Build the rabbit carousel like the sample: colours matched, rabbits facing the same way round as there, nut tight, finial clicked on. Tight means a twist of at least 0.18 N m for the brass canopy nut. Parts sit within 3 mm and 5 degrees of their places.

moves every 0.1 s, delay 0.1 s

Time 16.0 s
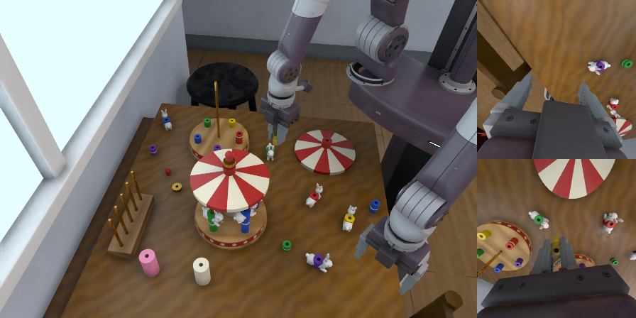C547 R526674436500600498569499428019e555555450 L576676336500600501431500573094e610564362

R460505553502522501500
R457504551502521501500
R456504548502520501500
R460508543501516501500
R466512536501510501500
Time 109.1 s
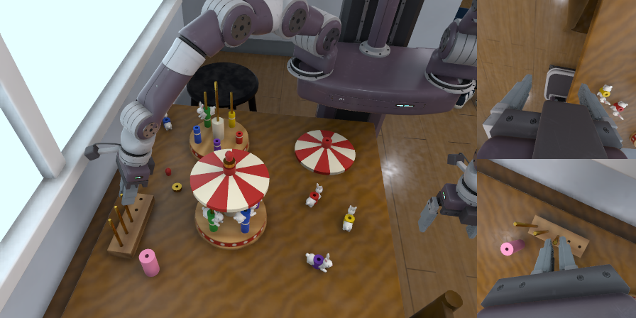C547 R432673381469594484456501590007e496583428 L619676360500600501401500515094e630564404

hold
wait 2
R500483500
R501465500
R502450502500501501500
R505445505500503501500
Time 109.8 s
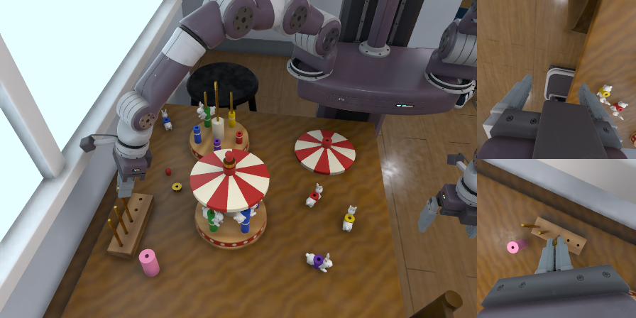C547 R432665381469594484456501590007e497579429 L619676360500600501401500515094e630564404

R512451514500510500500
R520463523500518499500
R528477532500528499500
R534486538501535499500
R537494541501538499500
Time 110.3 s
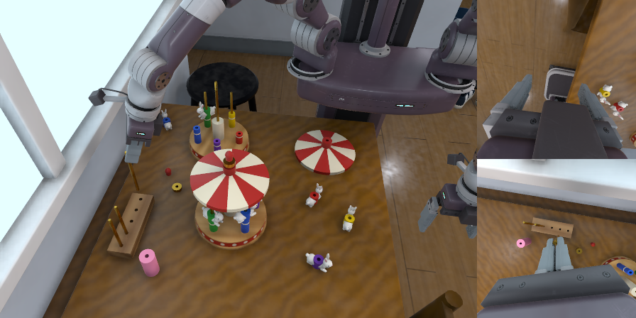C547 R442646392465593493486502599007e507562435 L619676360500600501401500515094e630564404

R537498542501539499500
R537501542501540500500
R538502541501540500500
R539502541500539499500
R539502542500539499500
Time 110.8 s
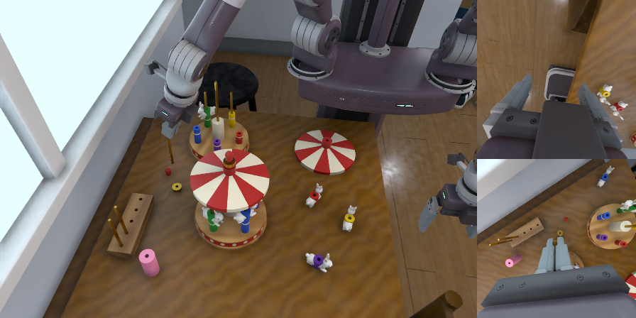C547 R461646412469594517553502585007e518552441 L619676360500600501401500515094e630564404

R540502542501540499500
R540502541501540499500
R540502540501540499500
R540502540500539499500
R541502540500539499500
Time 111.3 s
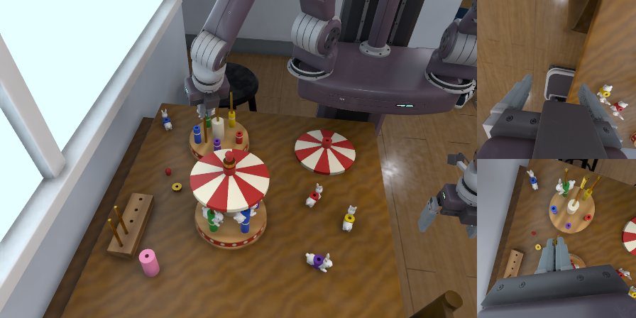C547 R481647433488594532595502530007e524547448 L619676360500600501401500515094e630564404

R542503539500538499500
R540506537501531499500
R535511533501521499500
R522517521500511499500
R510521509
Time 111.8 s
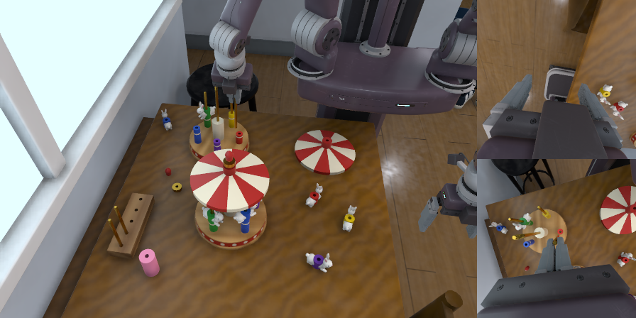C547 R500652451506594533598501478007e530543457 L619676361500600501401500515094e630564404

R502515503500501500500
hold
hold
R502498501500500500500
R501499501
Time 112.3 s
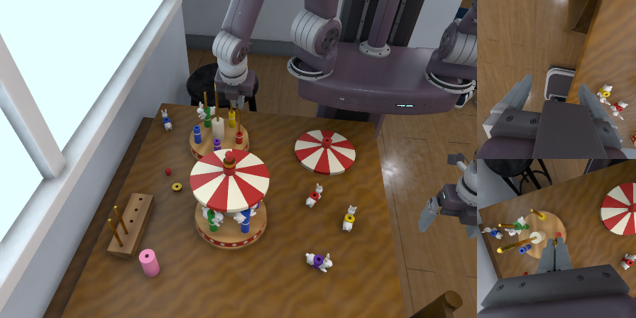C547 R501657452507594532597501476007e527545456 L619676360500600501401500515094e630564404

R501502501
R500504501
R501505501
R501505501
R501504501
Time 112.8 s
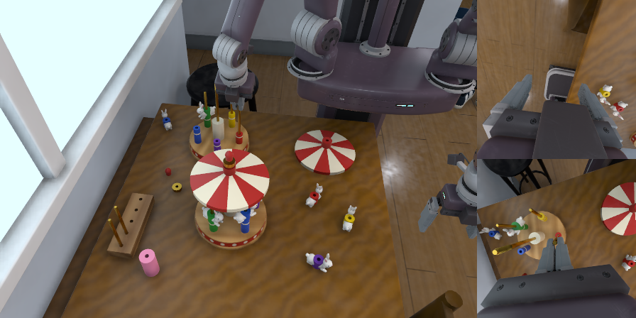C547 R501659452508594533597500476007e526546455 L619676360500600501401500515094e630564404

R500504501
R501505501
R501505501
R501505501
R501505501
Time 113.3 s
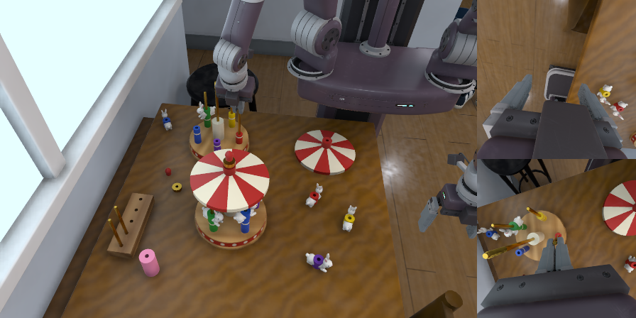C547 R501662452507594532597501476007e524548454 L619676360500600501401500515094e630564404

R501505501
R501505500
R501505500
R501505500
R501505501
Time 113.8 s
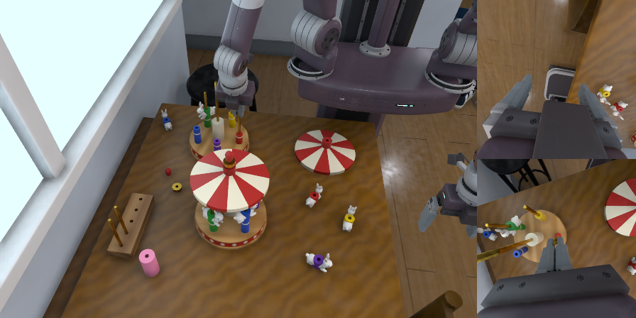C547 R501665452507594533597501476007e522550452 L619676360500600501401500515094e630564404

R501504501
R500504500
R500504500
R501503500
hold
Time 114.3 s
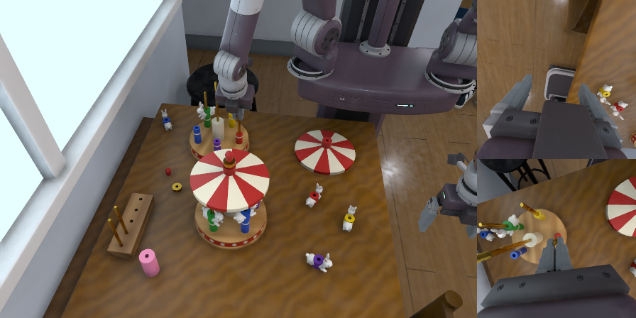C547 R500668452507594533597501476007e520552451 L619676360500600501401500515094e630564404

R501500501
hold
R501500501500500500513
hold
hold
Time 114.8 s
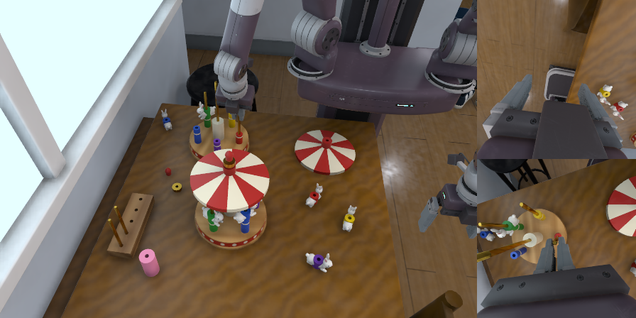C547 R501668452507594533597501476020e520552451 L619676360500600501401500515094e630564404

hold
R500498500
R496490494499499500500
R490483485500496500500
R478485472500486500500
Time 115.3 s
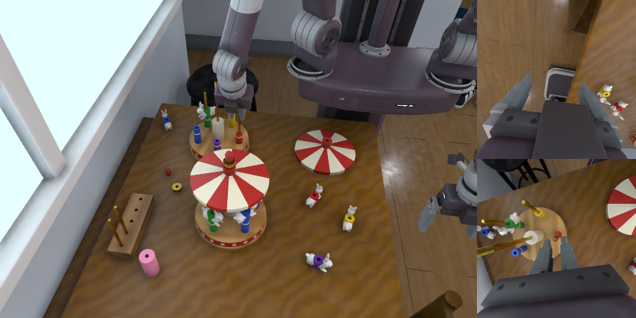C547 R499666450507594533597501477020e521551451 L619676360500600501401500515094e630564404

R467491462500474500506
R462495459500465500500
R462497459500460500500
R464497460499459501500
R464496460499459501500
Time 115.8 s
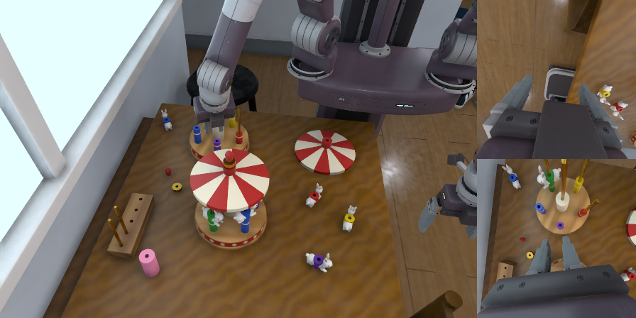C547 R482662430489594532595500531026e519553443 L619676360500600501401500515094e630564404

R464496460499459501500
R464496458499458501500
R464496457499458501500
R465495458500459501500
R465495458499459501500
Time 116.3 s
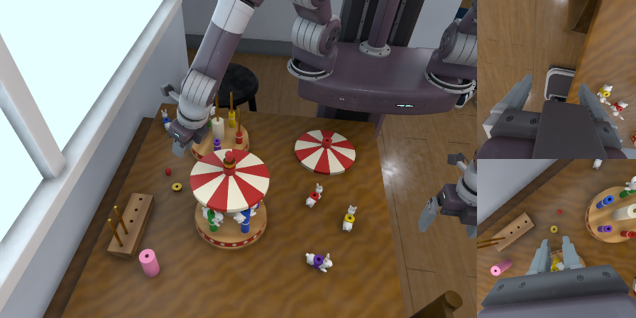C547 R463660408470594516549500587026e515558436 L619676360500600501401500515094e630564404

R466496457499458500500
R466496457499458501500
R466495457499459501500
R466495456499464501500
R467496458499470501500
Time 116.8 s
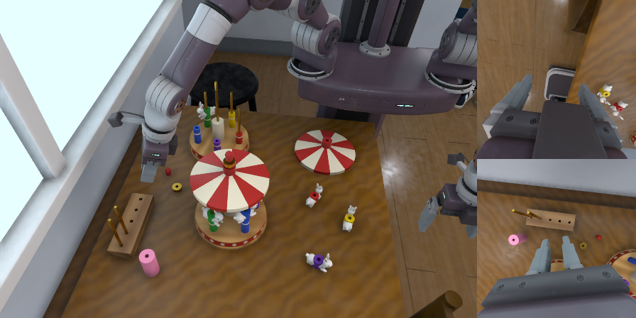C547 R445658386467594493478500598026e507566431 L619676360500600501401500515094e630564404

R475503469499481501500
R486508483499491501500
R495506494
hold
hold
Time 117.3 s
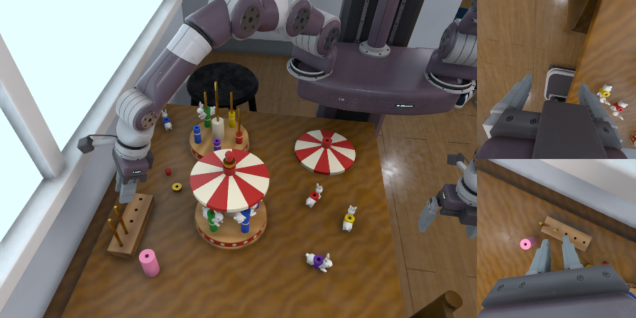C547 R435660374469594485456500590026e500578426 L619676360500600501401500515094e630564404

R501499501499500500500
hold
hold
R496512498
R491526496
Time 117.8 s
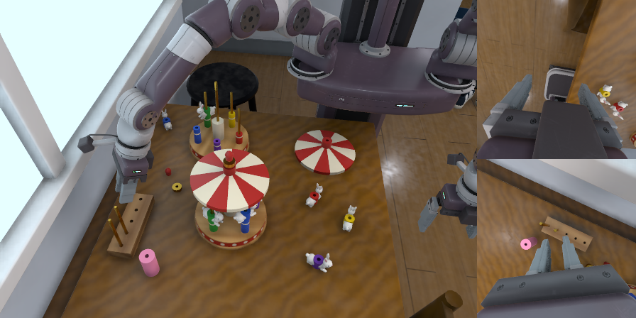C547 R435661374469594484456501590026e500578426 L619676360500600501401500515094e630564404

R490531496
R492526496
R496515498
hold
hold
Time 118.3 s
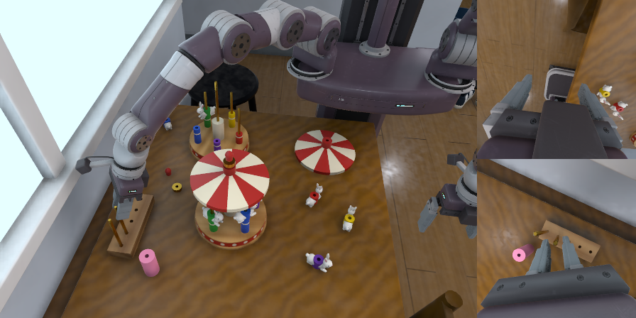C547 R431673372469594484456501590026e495590423 L619676360500600501401500515094e630564404

hold
hold
R501499501500500500474
hold
hold
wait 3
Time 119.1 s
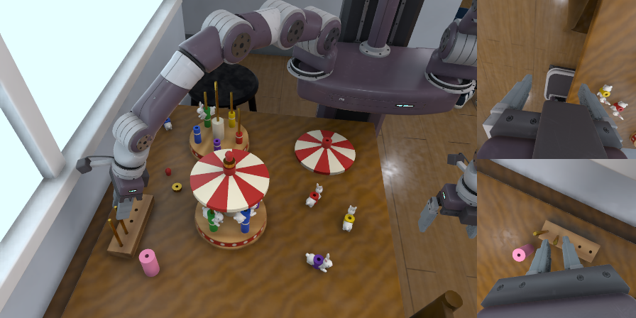C547 R431673372469594484456501590026e495590423 L619676360500600501401500515094e630564404

hold
hold
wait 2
R501481501
R501462501
R503447503500502500500
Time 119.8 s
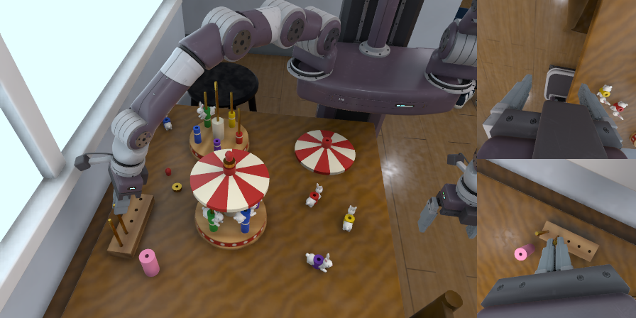C547 R431669372469594484456501590007e496588424 L619676360500600501401500515094e630564404

R506444507500504500500
R514452518500511500500
R523467530500519500500
R533480543500529500500
R540490553501536499500
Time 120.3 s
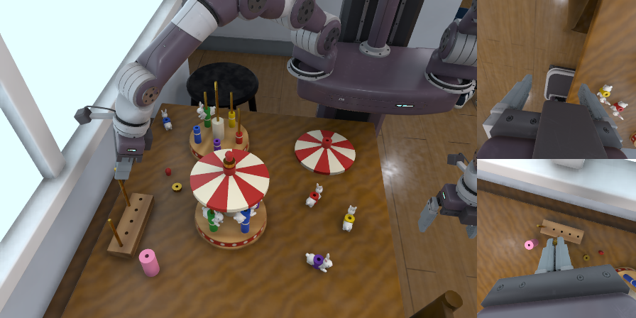C547 R438647381466593490475502597007e503569430 L619676360500600501401500515094e630564404

R544498557501540499500
R545503558501541499500
R546505559501541499500
R547505559501541499500
R548505559501541499500
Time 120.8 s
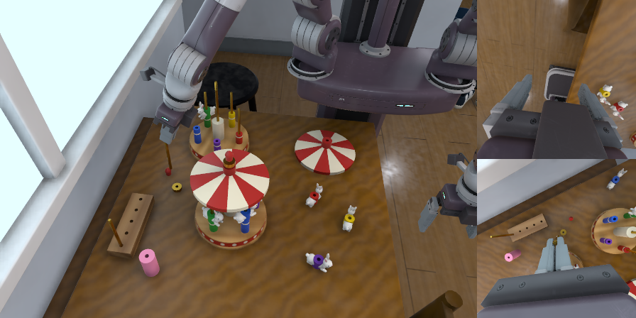C547 R460647410468594513544502590007e517553440 L619676360500600501401500515094e630564404

R548505558501540499500
R546505556501536499500
R542506551500530499500
R531509536500518499500
R518511521501508499500
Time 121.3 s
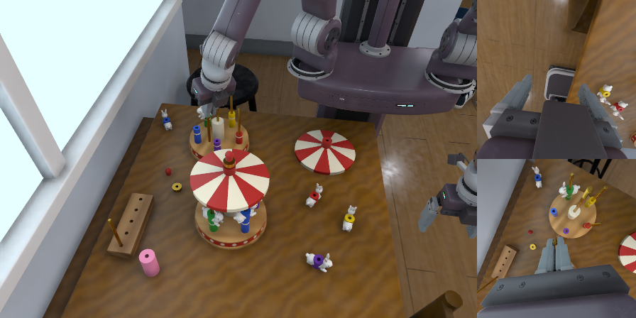C547 R483651438482594528588502547007e526546451 L619676361500600501401500515094e630564404

R508508509
hold
hold
hold
R501499502
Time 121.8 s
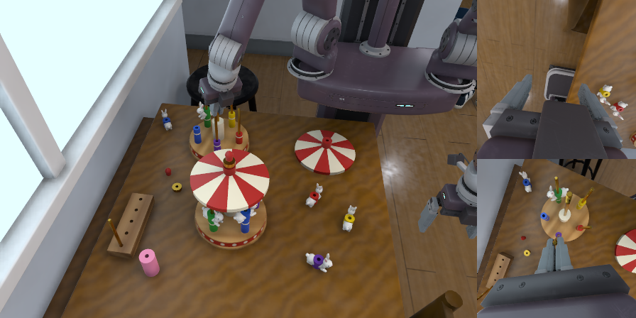C547 R485654441484594530590501544007e527546452 L619676360500600501401500515094e630564404

R501501502
R501504502
R500505501
R500505501
R501504501
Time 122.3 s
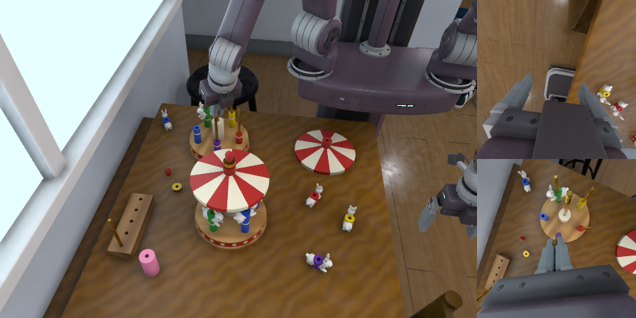C547 R485656441484594530590501544007e526546451 L619676360500600501401500515094e630564404

R501504501
R501504500
R501504500
R501504501
R501505501
